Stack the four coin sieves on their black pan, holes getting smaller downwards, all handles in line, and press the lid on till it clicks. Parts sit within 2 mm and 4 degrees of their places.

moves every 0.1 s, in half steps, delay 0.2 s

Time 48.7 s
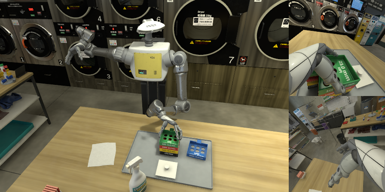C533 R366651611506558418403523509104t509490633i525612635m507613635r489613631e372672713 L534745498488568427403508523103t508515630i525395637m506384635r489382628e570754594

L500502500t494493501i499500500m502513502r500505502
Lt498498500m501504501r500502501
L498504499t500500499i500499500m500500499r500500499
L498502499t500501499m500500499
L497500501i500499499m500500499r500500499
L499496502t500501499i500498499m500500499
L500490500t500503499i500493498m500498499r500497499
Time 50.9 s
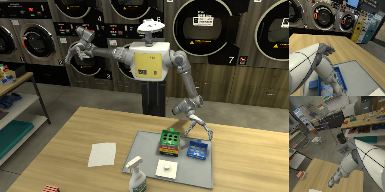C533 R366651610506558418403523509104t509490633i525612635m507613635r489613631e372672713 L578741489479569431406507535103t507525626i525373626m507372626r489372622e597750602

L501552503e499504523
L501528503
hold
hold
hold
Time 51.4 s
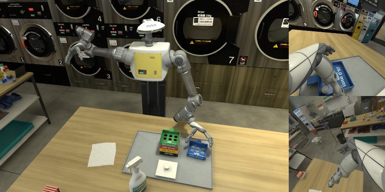C533 R366651610506558418403523509104t509490633i525612635m507613635r489613631e372672713 L579755489479569430406507535103t507525626i525373626m506372626r489372622e598751609

L501514503
L501530503
L501538503
L501538503
L501534503
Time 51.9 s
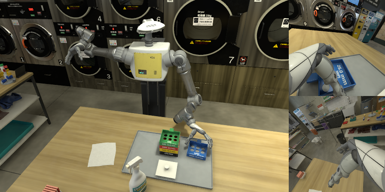C533 R366651610506558418403523509104t509490633i525612635m507613635r489613631e372672713 L579759489480569431406507535103t507525626i525373626m507372626r489372622e597752610

L503526503e504502508
L503514503
hold
L502498501
hold
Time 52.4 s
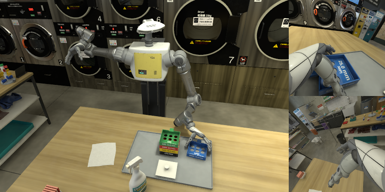C533 R366651610506558418403523509104t509490633i525612635m507613635r489613631e372672713 L579766490480569430406507535103t507525626i525373626m507372626r489372622e597753613

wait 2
L502502501t501496501i500504503m500504503r500503502
Lt501495502i500505504m500506504r500504503
L501502503t501495502i500506504m500506504r500504503
L501502503t501496502i500506504m500506504r500504503
Li500506504m500505503r500504503
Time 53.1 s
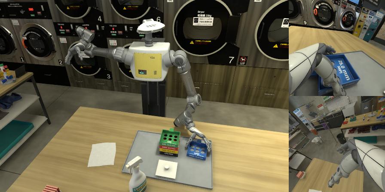C533 R366651610506558418403523509104t509490633i525612635m507613635r489613631e372672713 L579766489480569431406507535103t507521627i525377629m506377629r489375624e596753613

Li500506503m500506503r500504503
Lt500504498i500508503m500506503r499500500
Lt499501500i500504502m500501500r500501500
Lt500492503i499506502m500501499r500502501
Lt500482505i499508502m500501499r500502501
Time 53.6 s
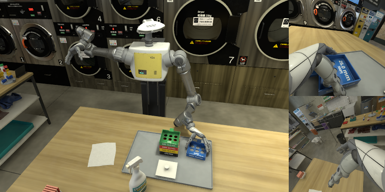C533 R366651610506558418403523509104t509490633i525612635m507613635r489613631e372672713 L579766490480569430406507535103t507521627i525385634m507384634r488379627e596753613

Lt500483504i499509502m500504500r500502501
Lt500483503i499514504m500509502r500503501
Lt499486503r500504501
Lt499487503i497513504m500511503r500505502
Lt499488502i497504501m501512502
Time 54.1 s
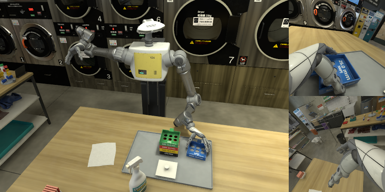C533 R366651611506558418403523509104t509490633i525612635m507613635r489613631e372672713 L578766490480569430406507535103t508513630i527388635m506382633r488379627e596753613

Lt499487502i497502500r501505502
Lt498487502r501506502
Lt498488502m501513502
L504500499t498488502
L504482499t498488502m502513502
L504458501t498488502
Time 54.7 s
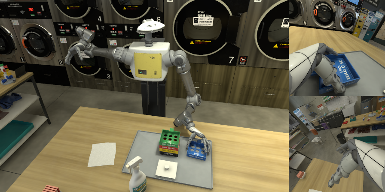C533 R366651611506558418403523509104t509490633i525612635m507613635r489613631e372672713 L578766490480569430407508535103t509513631i527392636m506382633r489379627e596753613

L502434501t498488502e509492480
L499420502t498488502r500506502e510490472
L497406501t497488501e505490461
L493396502t497488501e499490453
L477396505501498498500t497489501m503514502e486488442
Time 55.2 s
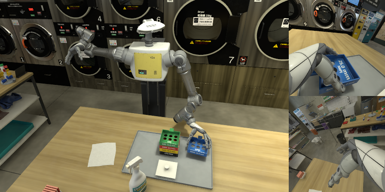C533 R366651610506558418403523509104t509490633i525612635m507613635r489613631e372672713 L579754490479569430406507535103t509513631i526392636m505382633r489379627e598752609

L459404509501496496500t497489501r500507502e471490435
L435420516501494496500t497489501i497503501e449496432
L415438520502494494500t496489501e432498433
L402452520502492494500t496489501r500506502
L398464520504492495500t496489501i498502500e388502456
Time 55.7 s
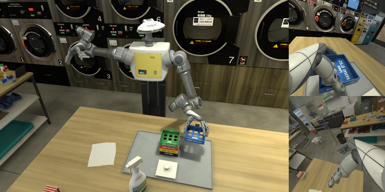C533 R366651610506558418403523509104t509490633i525612635m507613635r489613631e372672713 L570729492483570430406508532103t509512631i525392636m506381633r489380627e592749594

L396480521504494495500t496489501e385502471
L399496523504494495500t496489501e405500482
L420520517501494496500t495489501e437502498
L445540513501496496500t495489501e463508515
L470546509t495489501i498502501e486510523
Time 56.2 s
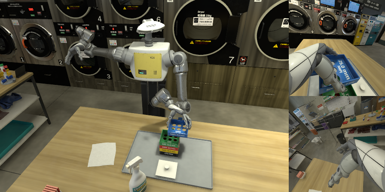C533 R366651610506558418403523509104t509490633i525612635m507613635r489613631e372672713 L543722497491572431404513526103t509512631i525392636m506381633r489380627e567750584

L488540504t495489501m504515502r500507503
L499524504t495490501
L501508503t494490501
Lt494489501r500509503
Lt494489501m503514502
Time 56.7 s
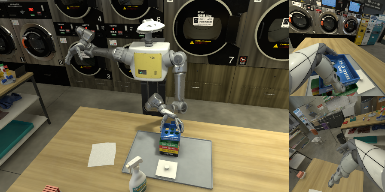C533 R366651610506558418403523509104t509490633i525612635m507613635r489613631e372672713 L535732499494573432404515524103t509512631i525393636m506381634r489380627e562752588

L502500501t494489501
L501506503t494489501
L499512502500502500500t494489501
L497512501t494489501
L496510499t493489501
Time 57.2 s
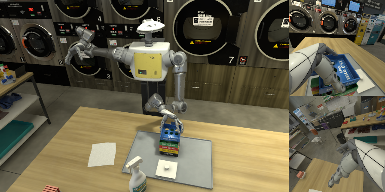C533 R366651610506558418403523509104t509490633i525612635m507613635r489613631e372672713 L535733499494573432404515524103t509513631i525393637m506382634r489380627e562752589

L495506496t493489501
L493504496t493489501
L492504497499500502500t493489501
L494504498499500504500t493489501
L498504499496500507500t493489500r501508503
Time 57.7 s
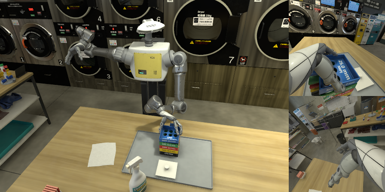C533 R366651610506558418403523509104t509490633i525612635m507613635r489613631e372672713 L533736498493573432404515525103t509513631i525393637m506382634r489380627e562752590

L502508501495500509500t493489500i499500500m503515502
L504510501492500510500t492489500
L502510501494500511500t492490500r500509503
Lt492490500
L500504500t492490500
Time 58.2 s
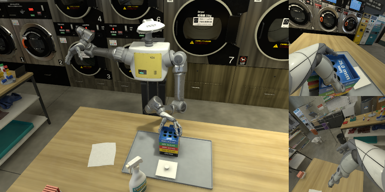C533 R366651610506558418403523509104t509490633i525612635m507613635r489613631e372672713 L533738497489569429403509524103t509512630i525393637m507381634r489380627e562753592

L498502499t492490500
Lt492490500
Lt494493500m502512502r500507503
L501502498t498498500i499500500m501504501r500502501
L503504497t500501500i500499500m500499500r500500499
L503502497e510500497
L503500497499500502500t500501499i500498499m500500499r500500499
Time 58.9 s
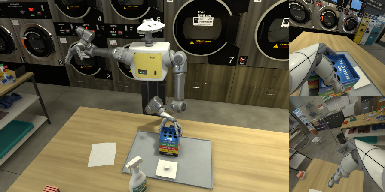C533 R366651611506558418403523509104t509490633i525612635m507613635r489613631e372672713 L533738498488569428403508524103t509513630i526393636m507380634r489378627e562754594

L503496497t500501499m500500499r500499500
L503488499t500503498i500495497m500497497r500497498
L503472499499502502500t499509497i500485492m500493494r500493496
L503458497500506500500t498513496i500480489m500492493r500492494
L503456484500520500500t499509498i500484491m500495496r500495496
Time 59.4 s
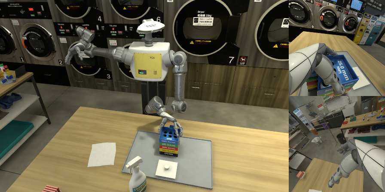C533 R366651610506558419403523509104t509490633i525612635m507613635r489613631e372672713 L533737497488568428403508524103t508516628i525392636m507378631r489376624e563754593

L502460469499536502500t500503499i500492495m500499499r500499499e541488472
L502472456501550504500t500498500r500501501e565486476
L503482448501558504500r500502502e579484478
L500490443501562504500e586478478
L500494443501564504500t500501500e591470476
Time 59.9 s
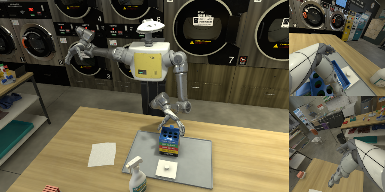C533 R366651610506558418403523509104t509490633i525612635m507613635r489613631e372672713 L532727489466568435414506551103t507525626i525373626m507372626r489370621e570751586

L500496443501564504500e593460470
L498498442501562504500e591450463
L499498441501562504500
L500500439501564504500
L500504439501562504500
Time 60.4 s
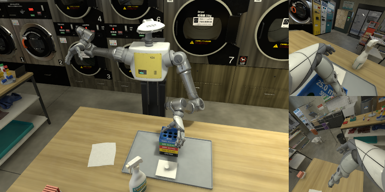C533 R366651610506558418403523509104t509490633i525612635m507613635r489613631e372672713 L529727475435568466456503590103t507525626i525373626m507372626r489372622e593742578

L500508439503562503500
L498518438503562503500
L499530441501556503500e486422423
L500558462501534503500e465470452
L501582485499516502500
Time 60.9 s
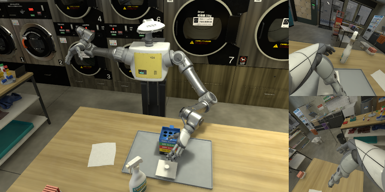C533 R366651610506558418403523509104t509490633i525612635m507613635r489613631e372672713 L527730460426566510513500599103t507525626i525373626m507372626r489372622e608718560

L504590499
L506580502
L502566501501498498500
L502552501
L502528501
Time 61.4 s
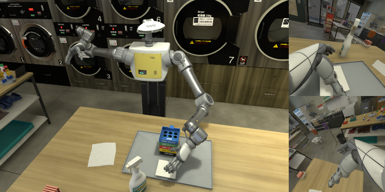C533 R366651611506558418403523509104t509490633i525612635m507613635r489613631e372672713 L527751457427565519525500597103t507525626i525373626m507372626r489372622e600718555

hold
L501498503
hold
hold
hold
